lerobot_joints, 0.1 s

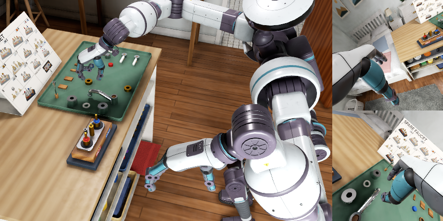R joints 120 33 -83 97 56 -75 59, 851 -26 967, 2 0 -100, 99 13 2, 29, tips 21 24 153, 22 92 154, 8 54 93. L joints 15 78 72 104 87 -108 3, 451 679 1229, 1 0 -100, -100 0 -1, 119, tips 21 14 152, 30 -130 154, 6 -130 154. Torso joints 352. Camera 505 1171 1927, 0 -73 -68, -100 -6 6
{"right_j1.pos": 120.0, "right_j2.pos": 32.7, "right_j3.pos": -82.6, "right_j4.pos": 96.8, "right_j5.pos": 56.2, "right_j6.pos": -75.3, "right_j7.pos": 58.7, "right_grip.pos": 24, "right_thumb_x.pos": 20.9, "right_thumb_y.pos": 23.7, "right_thumb_z.pos": 153.3, "right_index_x.pos": 21.9, "right_index_y.pos": 91.8, "right_index_z.pos": 154.3, "right_middle_x.pos": 8.4, "right_middle_y.pos": 54.3, "right_middle_z.pos": 92.8, "left_j1.pos": 15.4, "left_j2.pos": 77.9, "left_j3.pos": 71.8, "left_j4.pos": 104.2, "left_j5.pos": 87.3, "left_j6.pos": -107.5, "left_j7.pos": 3.1, "left_grip.pos": 100, "left_thumb_x.pos": 21.4, "left_thumb_y.pos": 13.5, "left_thumb_z.pos": 151.9, "left_index_x.pos": 29.9, "left_index_y.pos": -129.6, "left_index_z.pos": 153.6, "left_middle_x.pos": 5.8, "left_middle_y.pos": -130.1, "left_middle_z.pos": 154.5, "t1.pos": 352.2}

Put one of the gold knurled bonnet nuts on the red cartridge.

{"right_j1.pos": 118.7, "right_j2.pos": 36.6, "right_j3.pos": -81.9, "right_j4.pos": 95.5, "right_j5.pos": 57.8, "right_j6.pos": -72.0, "right_j7.pos": 52.9, "right_grip.pos": 24, "right_thumb_x.pos": 21.0, "right_thumb_y.pos": 23.5, "right_thumb_z.pos": 153.3, "right_index_x.pos": 21.6, "right_index_y.pos": 91.1, "right_index_z.pos": 154.2, "right_middle_x.pos": 8.3, "right_middle_y.pos": 54.4, "right_middle_z.pos": 93.1, "left_j1.pos": 15.3, "left_j2.pos": 78.0, "left_j3.pos": 71.7, "left_j4.pos": 104.2, "left_j5.pos": 87.3, "left_j6.pos": -107.6, "left_j7.pos": 3.1, "left_grip.pos": 100, "left_thumb_x.pos": 21.4, "left_thumb_y.pos": 13.5, "left_thumb_z.pos": 151.9, "left_index_x.pos": 29.9, "left_index_y.pos": -129.6, "left_index_z.pos": 153.6, "left_middle_x.pos": 5.8, "left_middle_y.pos": -130.1, "left_middle_z.pos": 154.5, "t1.pos": 352.3}
